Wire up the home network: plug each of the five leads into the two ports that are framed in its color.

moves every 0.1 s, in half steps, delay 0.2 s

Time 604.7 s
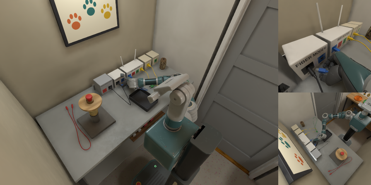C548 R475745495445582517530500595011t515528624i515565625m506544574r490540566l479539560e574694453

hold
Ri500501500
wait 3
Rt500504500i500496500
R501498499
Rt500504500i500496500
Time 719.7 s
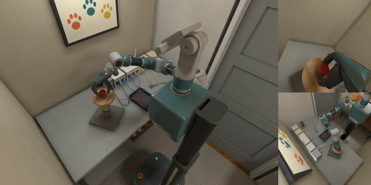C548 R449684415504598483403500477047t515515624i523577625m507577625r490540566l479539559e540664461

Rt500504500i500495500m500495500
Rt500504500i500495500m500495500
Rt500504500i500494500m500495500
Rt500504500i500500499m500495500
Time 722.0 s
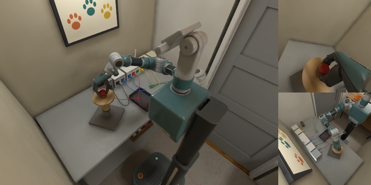C548 R449684414504599483403500477025t515526624i525568625m507565625r490541557l478541551e540665461

R486416498499520501500
R468448485501530501500
R450488468501534501500
R440514456500532500500
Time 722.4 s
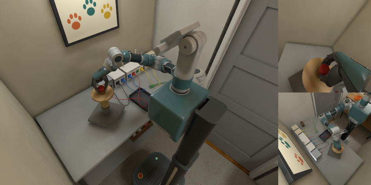C548 R448674415503598482401501484025t514526624i525568626m507566625r490543556l478541551e537659461

R437504454499532501500
R448482459499534501500
R466470469500532503500
R484488482501522501500
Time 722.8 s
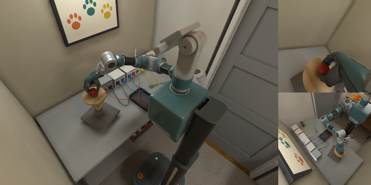C548 R436676408499598483400501509026t514526624i525568626m507566625r490543556l478541551e526658455

R497516494500510500500
R503518503
hold
R504484504
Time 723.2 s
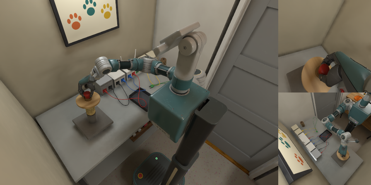C548 R430677403496598483403500525025t515526624i525568625m507565625r490543556l478541551e520658450

hold
hold
hold
hold
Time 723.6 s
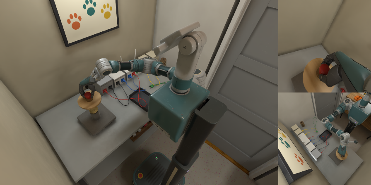C548 R430679404496598483403500525026t514526624i525568626m507565625r490543556l478541551e520659451

hold
hold
R501488501
R503492503
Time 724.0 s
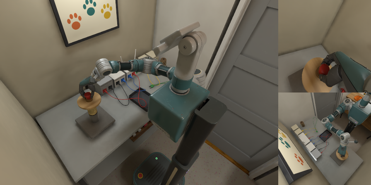C548 R430679404496598483403500525025t514526624i525568626m507566625r490543556l478541551e520659451

R503496503
R504494501
R504492498
R503492497
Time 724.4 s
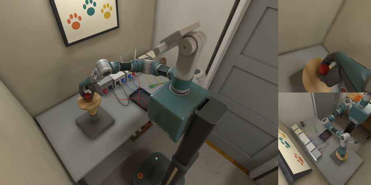C548 R430680404496598483403500525026t514526624i525568626m507565625r490543556l478541551e521659450

R501494496
R503494497
R501492499
R501494501
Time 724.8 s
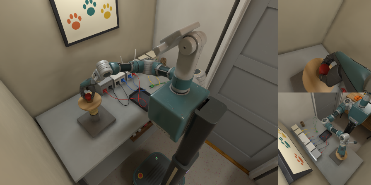C548 R430682404496598483403500525025t514526624i525568626m507565625r490543556l478541551e521660450

R503496503
R504498501
R503498503
R504512501t503528490i497484495m499487494
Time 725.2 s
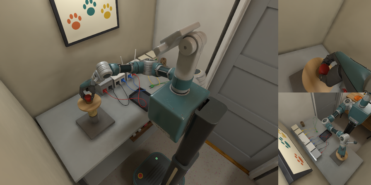C548 R430683403495598483403500525025t515526624i525568626m507565625r490543556l478541551e521661450

R503512503t501509498i499495499m500496499
R500498500500500500500t500499500i500501500m500501501
Ri500502500m500502501
Rt500500499i500502500m500503500
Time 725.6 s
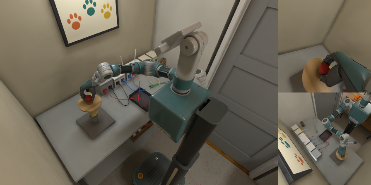C548 R430684403494598483403499524026t515526624i525568626m506565625r490543556l478541551e522662450

Rt500501499i500503500m500503499
Rt500498499i500506500m500507499r500499502l500499502
Rt500492500i499510500m500513500r500497503
Rt500491500i499507500r500498506l500498505
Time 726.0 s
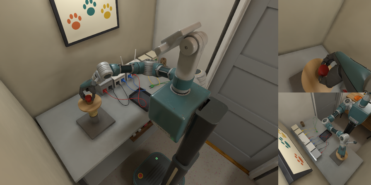C548 R430683403494598483403498524034t515521624i525570626m507568625r490543556l478541551e521662450

Rt500494500m500506500r500500504
Rt500499501i499501500r500500503
Rm500499500r500500502l501500502
Rt500502500r500500502
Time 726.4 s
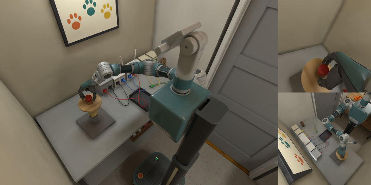C548 R430684403494598483403499524052t515513624i524579626m507580625r490541561l478539556e521662450

Rr500500502l501500502
R501496499r500500502l500500502
R501472499r500500502
R501448496l500500501
R501436496r500499501
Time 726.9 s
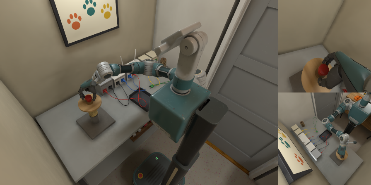C548 R430683404495598483403499524050t515515624i524579626m507579625r490541565l479539559e521662450

R501440496
R500460497
hold
hold
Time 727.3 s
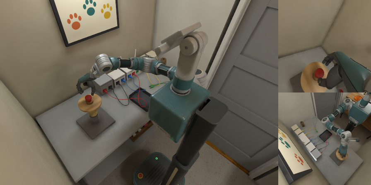C548 R430671403495598483403499524050t515515624i524579626m507579625r490540566l479539559e519656450

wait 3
R501502496
hold
hold
R501500499
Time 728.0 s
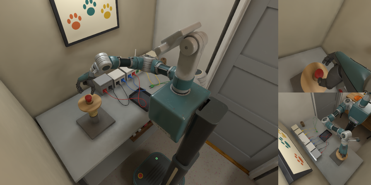C548 R430670403495598483403499524050t515515624i524579626m507579625r490540566l479539559e518655450

hold
R503500503500502500500t500497500i500503500m500503500
R517500532500512500500t500491500i500508500m500508500
R534502566501524501500t500486500i500513500m500513500
R547504588500530503500t500483500i500516499m500516500e563508544
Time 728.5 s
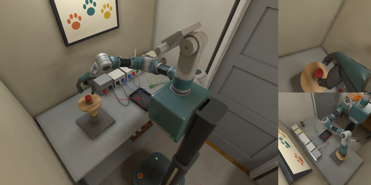C548 R430671404494598483403499526053t515513624i524581626m507581625r490540566l479539559e519655450

R551506592500532503500i500512499m500513500e569508543
R553508591499532501500t500493500e568508538
R553508588500532500500
R554508587501530501500
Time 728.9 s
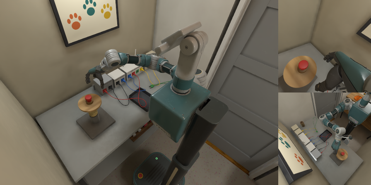C548 R440672423489598485412497547087t515496624i524598625m507598626r490540566l479539559e530657458

R554512587501530501500
R557512586501530501500
R558514585500528500500
R559516583501526499500e573500518
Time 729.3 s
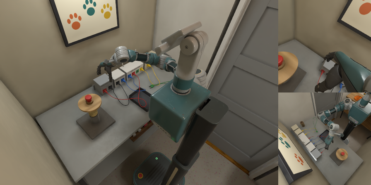C548 R452674443484598488424496565090t515494624i524599625m507600625r490540566l479539559e545659465

R562518580501526499500e573498515
R563518579501524499500e574500510
R565520577501522499500e575502506
R566524576501522499500e578500503
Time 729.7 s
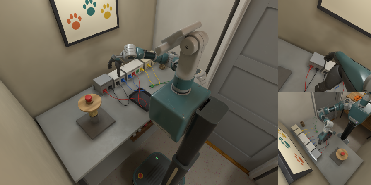C548 R465677461482598492439496579090t515494624i524599625m507600625r490540566l479539559e561660468

R569526573500520497500
R570526572500518497500
R571528570501516496500
R573530566501516496500
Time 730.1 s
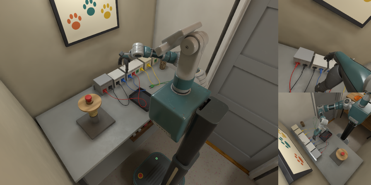C548 R480683478483598494451497587090t515494624i524599625m507600625r490540566l479539559e577660469

R575532563500516497500
R575532563500514497500
R575530566500514497500e564480485
R575530566498516496500
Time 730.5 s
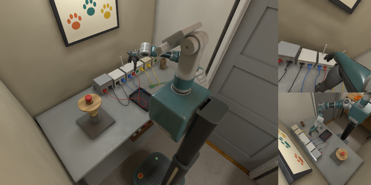C548 R496689492484599496462498592090t515494624i524599625m507600625r490540566l479539559e593659467

R575528566500518497500
R575526566500518497500
R575524566499518499500
R576522568499518499500
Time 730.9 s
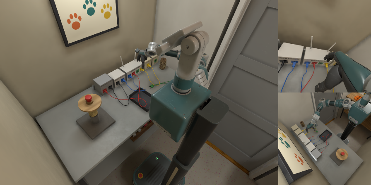C548 R513696507486599497473499596090t515494624i524599625m507600625r490540566l479539559e605656464

R576520568500520500500
R576518568500520500500
R577516567500522500500
R577512570500522500500
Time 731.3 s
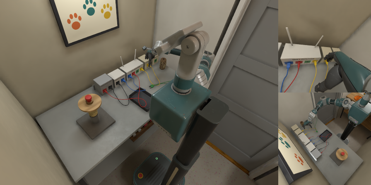C548 R530701522487599498487500599090t515494624i524599625m507600625r490540566l479539559e613653461

R577510570500524503500
R576512571500524503500e501494501
R576514571500524503500e497496503
R574514570501526501500
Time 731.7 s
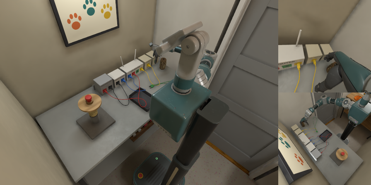C548 R546704538485599499503501600090t515494624i524599625m507600625r490540566l479539559e616651459

R573520566501524501500
R562528556501522501500
R552534547501518501500
R537538531501512501500
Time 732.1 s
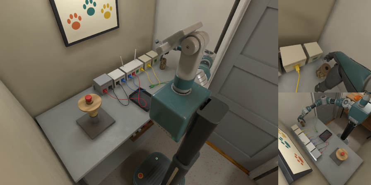C548 R562708553484599502521501598090t515494624i524599625m507600625r490540566l479539559e615651460

R522540517501508501500
R509526505
hold
R501496496501500499500
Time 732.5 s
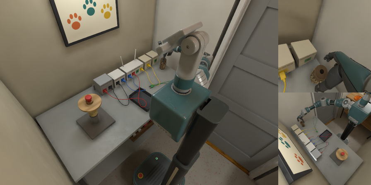C548 R569717560483598504529502596090t515494624i524599625m507600625r490540566l479539559e611655461

hold
R500500497
R497510497
R497518497
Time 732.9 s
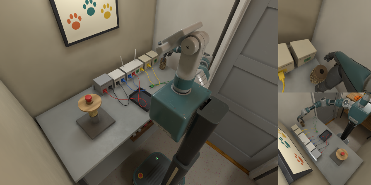C548 R569717560484599504529501596090t515494624i524599625m507600625r490540566l479539559e611656461

R500524497
R500526497
R498526496
R501524496
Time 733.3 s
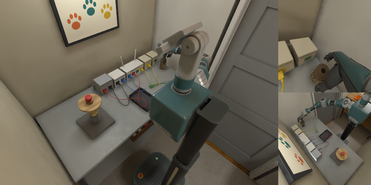C548 R569720560484599504529501596090t515494624i524599625m507600625r490540566l479539559e610657461

R501514496
hold
hold
Rt500503500i500495500m500498500
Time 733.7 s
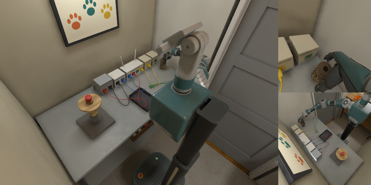C548 R569726560484599504529501596090t515494624i524599625m507600625r490540566l479539559e608660461

Rt500505500i500493500m500495500
Rt500505500
Rt500505500i500493500m500495500
Rt500505500i500493500m500495500
Rt500505500i500493500m500495500
Rt500505500i500494500m500495500
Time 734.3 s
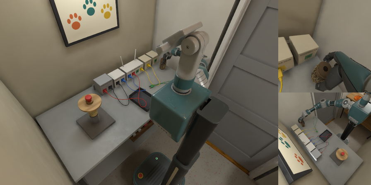C548 R569725560484599504529501596078t515500624i524591625m507595625r490540566l479539559e608660461

Rt500505500i500494500m500495500
Rt500505500i500494500m500495500
Rt500505500i500495500m500495500
Rt500504500i500495500m500495500
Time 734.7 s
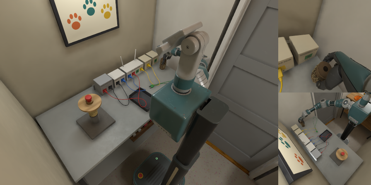C548 R569725560484599504529501596064t515506624i524582625m507588625r490540566l479539559e608660461

Rt500499500i500495500m500495500
Rt500499500i500501500m500495500
Ri500501500m500495500
R498498496m500495500
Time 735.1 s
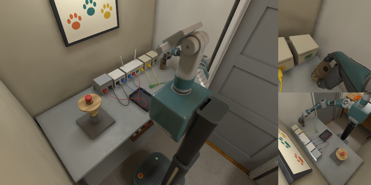C548 R569725560484599504529501596056t515509624i524578625m506582625r490540566l479539559e608660461

Rm500495500
Rt500502500m500499500
Rt500508500i500497500m500498499r500500499l500500499
Rt501514500i499494500m500496499r500500497l501500497
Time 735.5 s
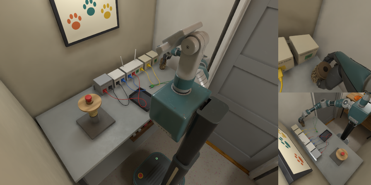C548 R569725560484599504529501596055t515507624i524579625m506577626r490540566l479539559e608660461

Rt501516499i499493499m500493498
Rr500500497
Rt501515498i500492499m500491498r500500497l501500498
Rl501500498
Rr500500497l500500498
Rr500500497l500500498
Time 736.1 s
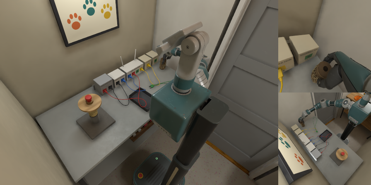C548 R569726560484599504529501596051t515511624i524577625m507577625r490540562l479539556e608660461

hold
Ri499493499r500501498l500501498
hold
R500496497
Rr499501499l500501499
hold
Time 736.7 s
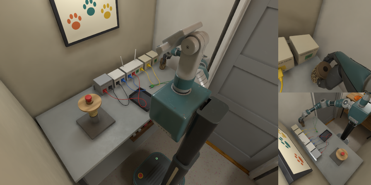C548 R569726560484599504529501596051t515510624i524577625m507576625r491540558l479540552e608660461

hold
R495468490r500501499l500501499
R488442484
R476428473
R464430462t500516499r500502499
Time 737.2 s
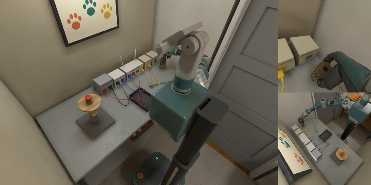C548 R568722559484599504529501596051t515510624i524577625m507576625r490542557l478541551e609659461

R452438454
R445450448e507480501
R442464442e500490503
R439472439e494500503
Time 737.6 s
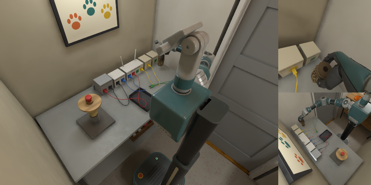C548 R560709551484599505529500596051t515510624i524577625m507576625r490543556l478542551e613654461

R436484437e490504505
R435490438
R435494438
R435494438
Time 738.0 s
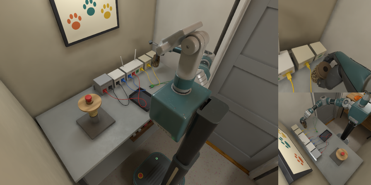C548 R547704539484599505529500596051t514510624i524577625m507576625r490543556l478542551e613652461

R436496437
R436496437
R435498438
R438500441t502516498m499492498
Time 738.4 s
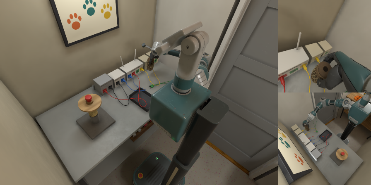C548 R533703527483598505529500596051t514510624i524577625m507576625r490543556l478542551e609656462

R452504451
R467506462499500499500
R465504455e476508505
R452502440
